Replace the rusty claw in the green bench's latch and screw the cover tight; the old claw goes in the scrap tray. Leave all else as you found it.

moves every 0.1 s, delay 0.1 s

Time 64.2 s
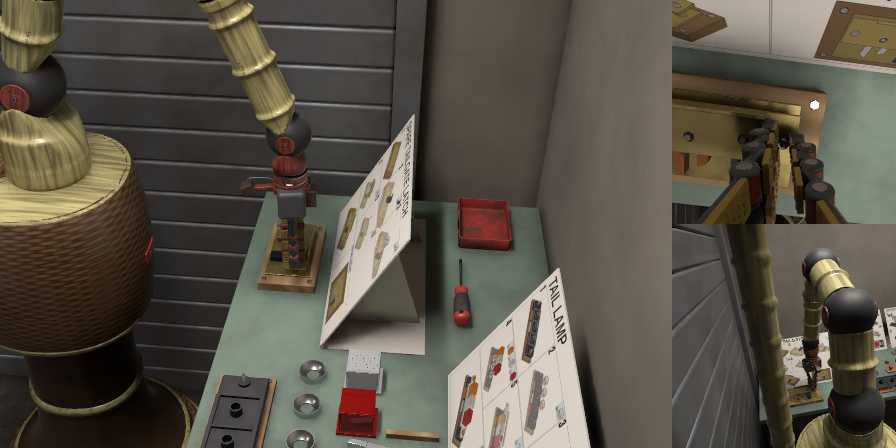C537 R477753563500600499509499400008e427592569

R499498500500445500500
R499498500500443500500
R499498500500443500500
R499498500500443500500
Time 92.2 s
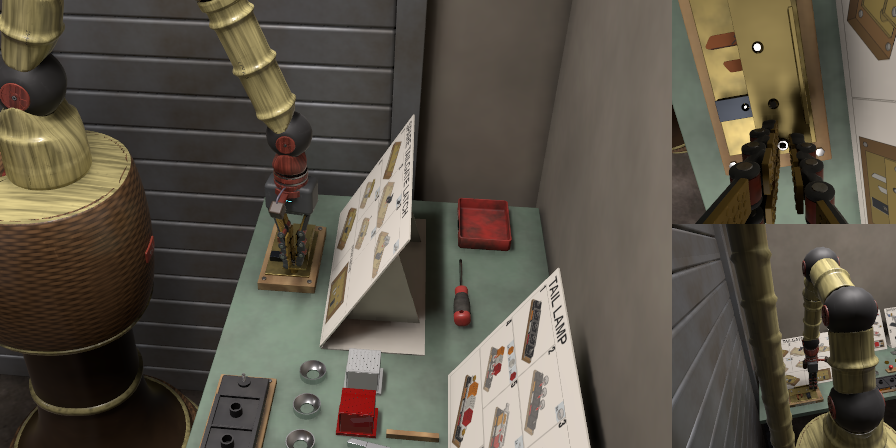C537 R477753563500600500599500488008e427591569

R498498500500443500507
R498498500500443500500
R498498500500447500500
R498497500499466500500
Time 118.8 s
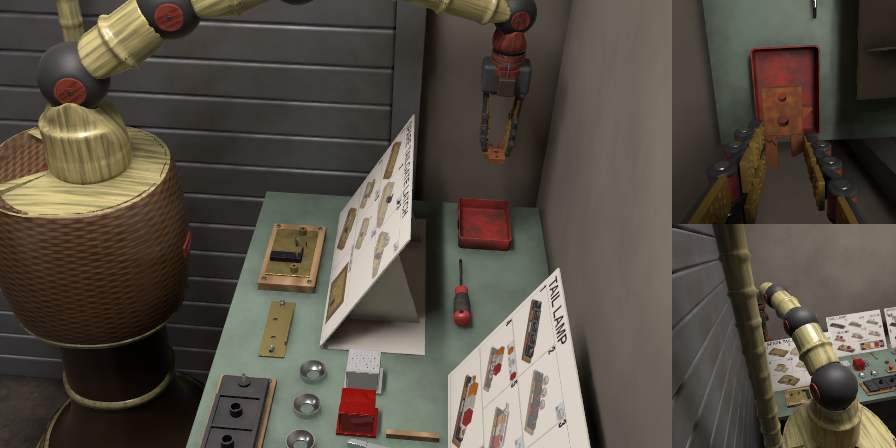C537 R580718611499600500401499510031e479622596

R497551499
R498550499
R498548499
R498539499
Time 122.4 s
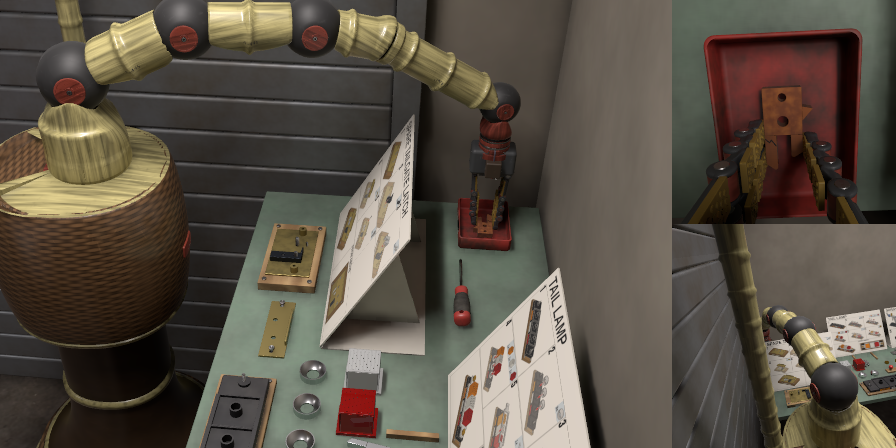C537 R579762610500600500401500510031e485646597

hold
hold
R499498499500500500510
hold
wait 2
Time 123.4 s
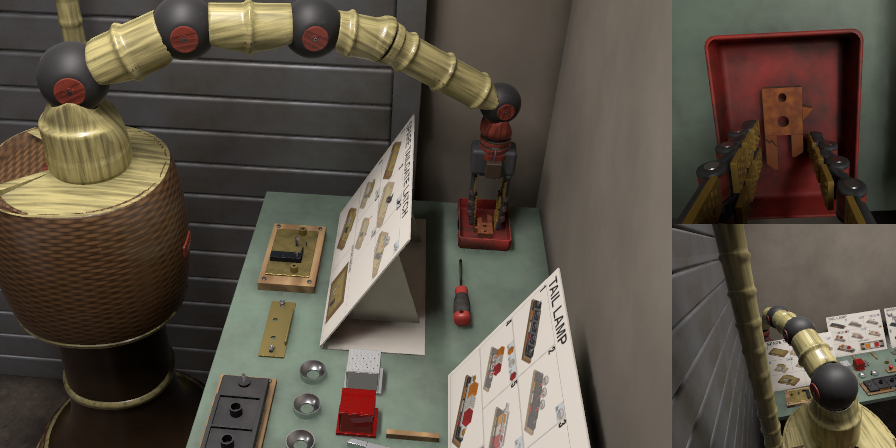C537 R579762610500600500401500510042e485647597

R498495499
R498490499
R498482499
R498474499
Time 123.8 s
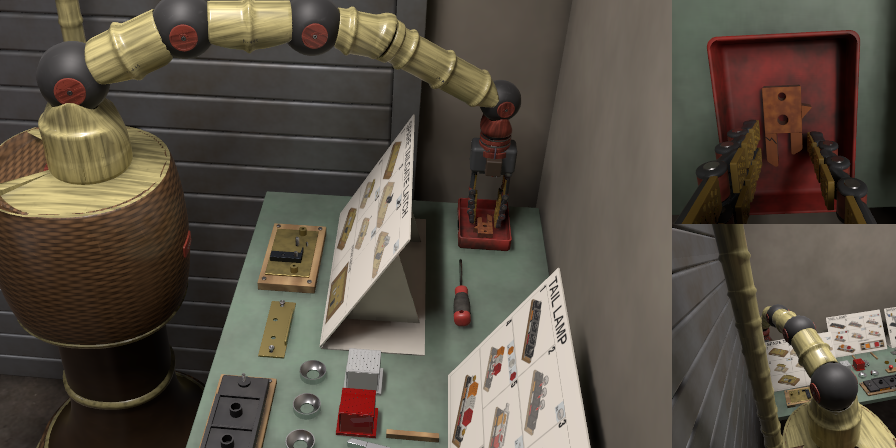C537 R579759610500600500401500510042e484644597

R499466499
R499459499
R499454499
R498452499
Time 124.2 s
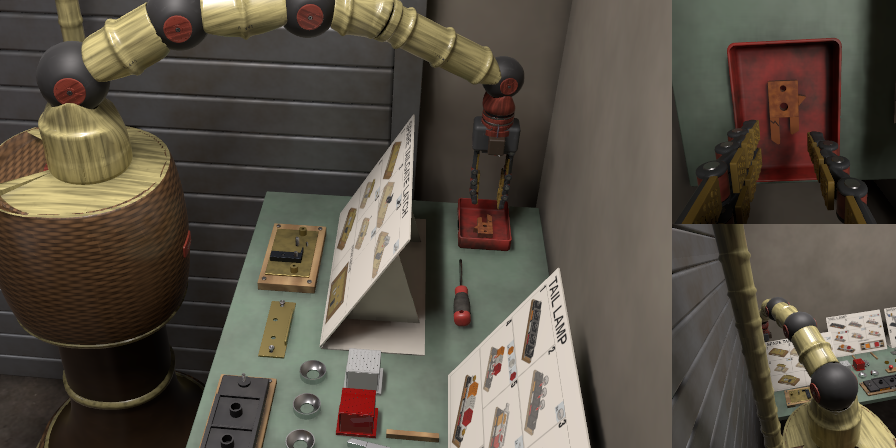C537 R580746610500600500401500510042e483637597

R498457499
R499465499
R499478499
R499489499
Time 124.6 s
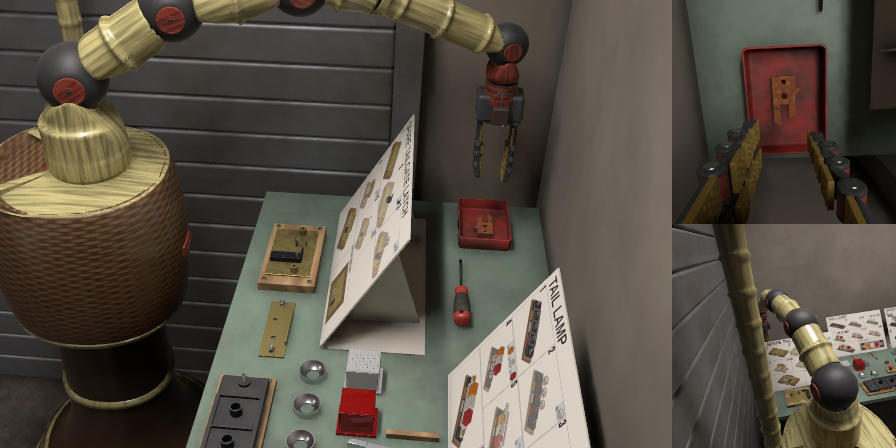C537 R579730610500600500401500510042e480627596

hold
hold
hold
hold
R497497499
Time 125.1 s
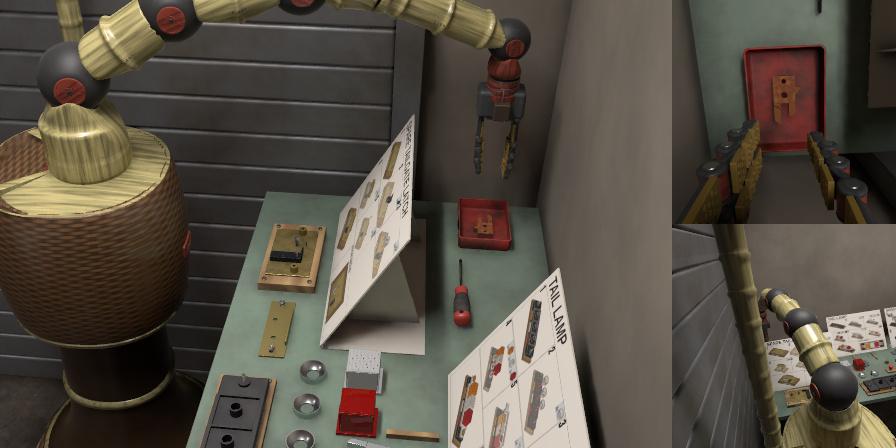C537 R580729610500600500401500510042e480626596

hold
hold
hold
hold
B499495500
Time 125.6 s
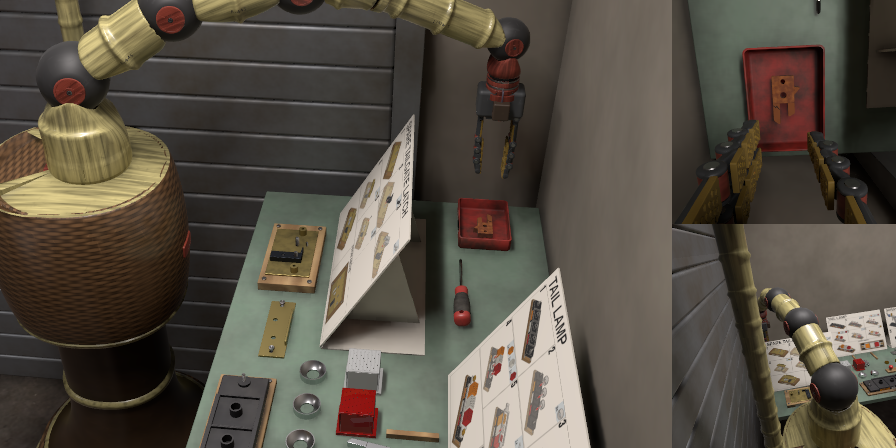C537 R579729610500600500401500510042e480626596

B497486500
B495476500
R497497496501500500500 B493466500
B491456500
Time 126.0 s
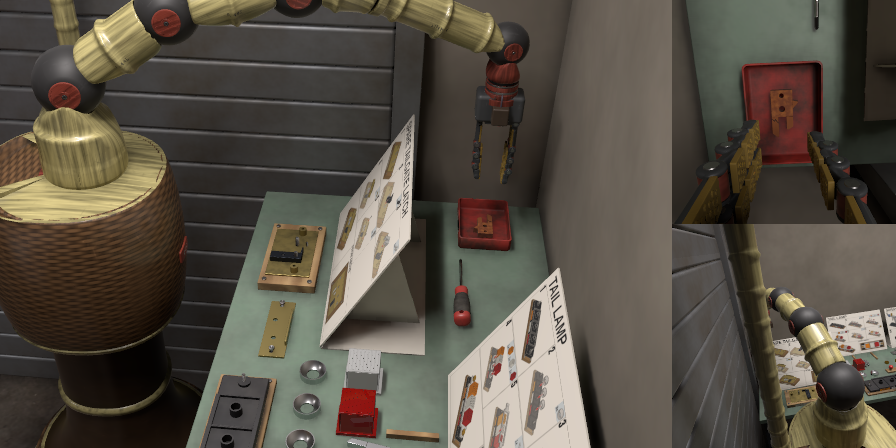C537 R578729603500600499401500510042e478625591

B489448500
B488442500
B487437500
B486434500
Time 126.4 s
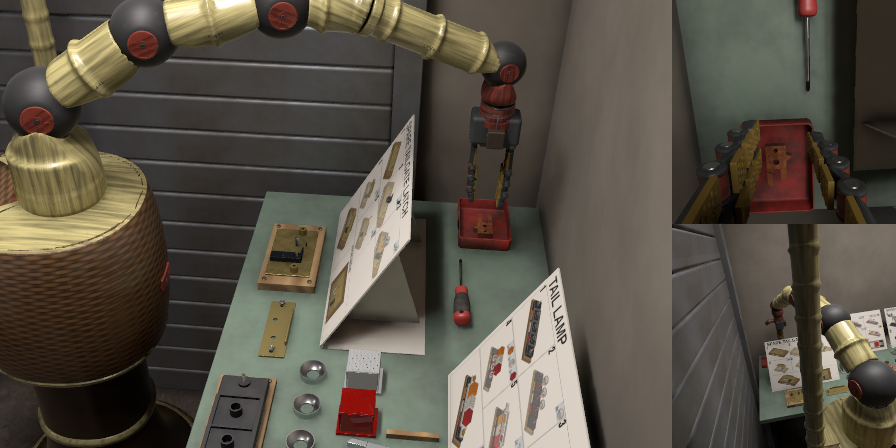C537 R572729581500600500401500510042e473625570

B486432500
B486433500
B486435500
B487439499
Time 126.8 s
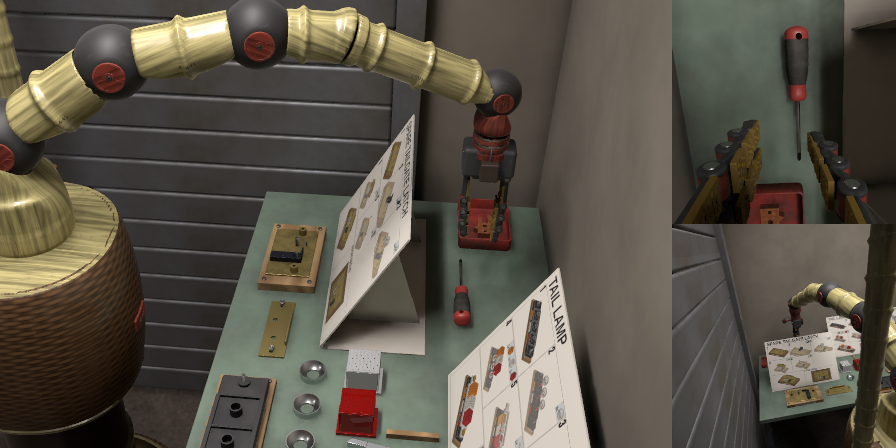C537 R564729549500600500401500510042e464626535

B489445500
B490453500
B492461500
B494471500
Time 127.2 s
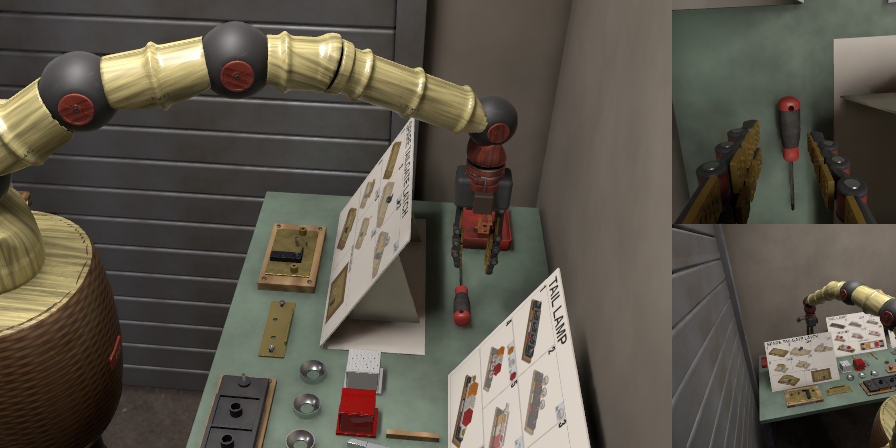C537 R559729530500600500401500510042e461626519

B496482500
R499498501 B498492500
hold
hold
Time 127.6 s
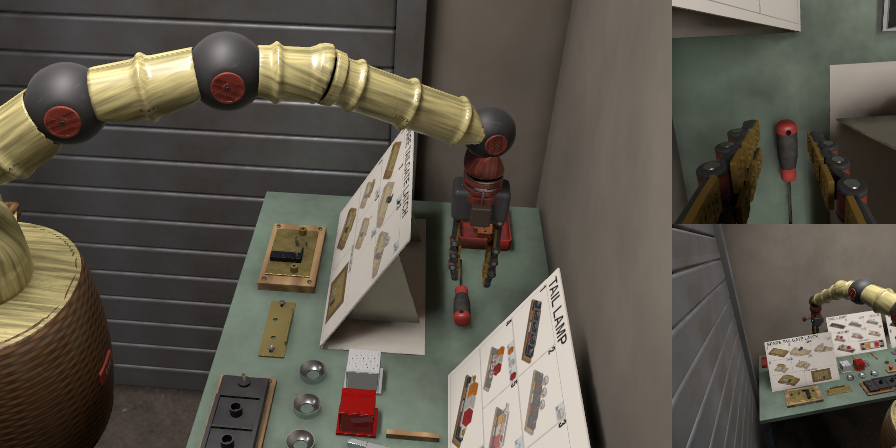C537 R558728524500600500401500510042e458626510

hold
hold
hold
R498488499500500500540
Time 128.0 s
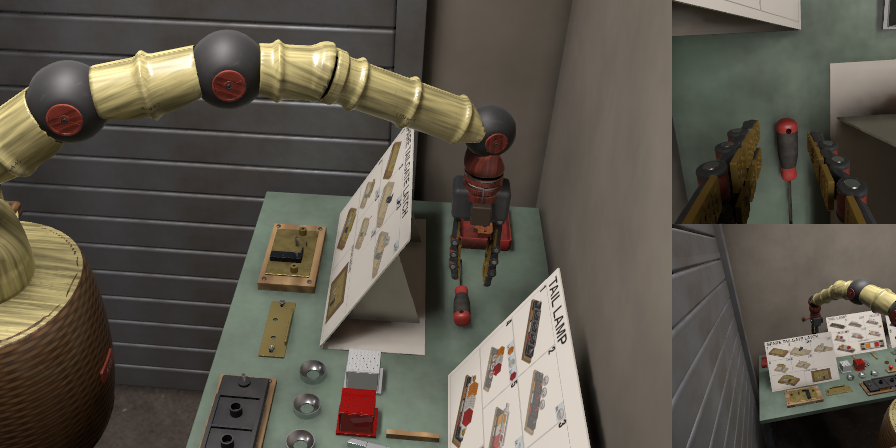C537 R558729524500600500401500510042e458626510

R498476500500500500540
R498461500500500500540
R497452498500500500540
R497447497500500500540
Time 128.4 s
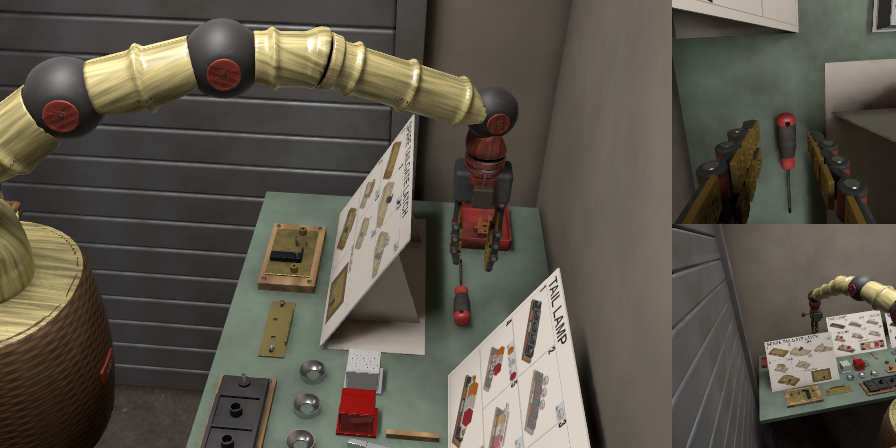C537 R558718525500600500401500510043e457621510

R495448493500500500538
R489453484500501500500
R482459474500502500500
R475468465500503501500
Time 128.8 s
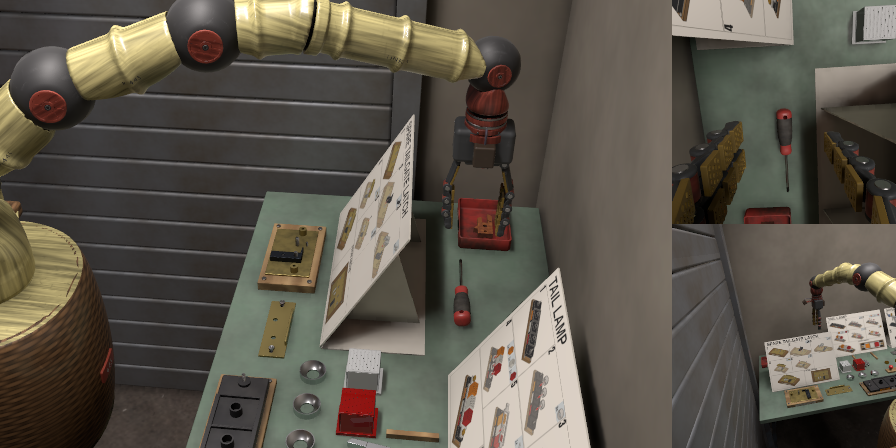C537 R555697520500600500401500511075e452611508

R471475460500503501500
R469484457500503501500
R468489456500503500500
R467494455500504500500
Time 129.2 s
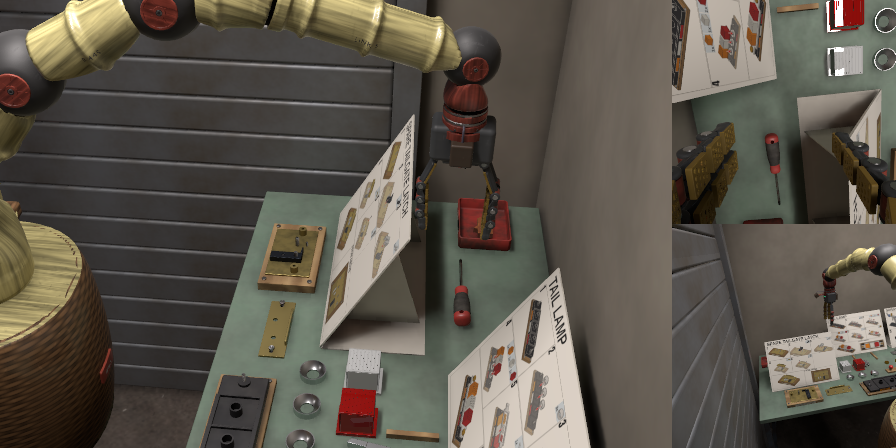C537 R542688501500600500401500516084e439592498

R467495454500504501500
R468499454500503501500
R468503454500503501500
R468507455499503500500
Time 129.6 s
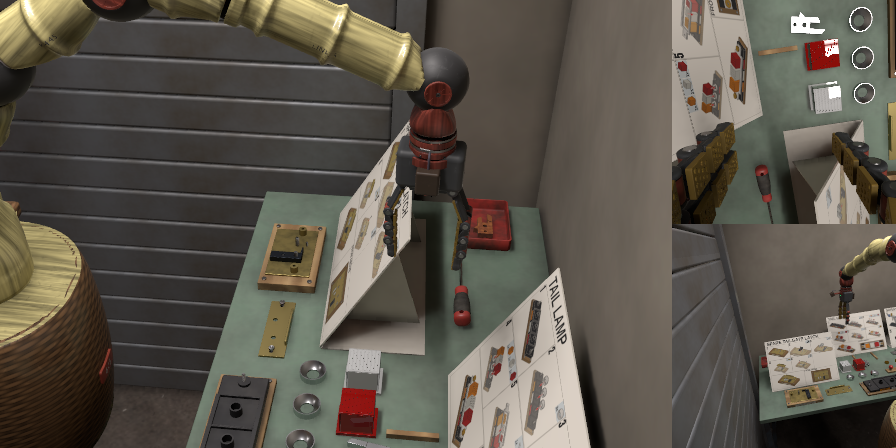C537 R529688482500600501402500521084e429584489

R469512457499503500500
R471519460500503501500
R474526464500503501500
R479534469499503500500
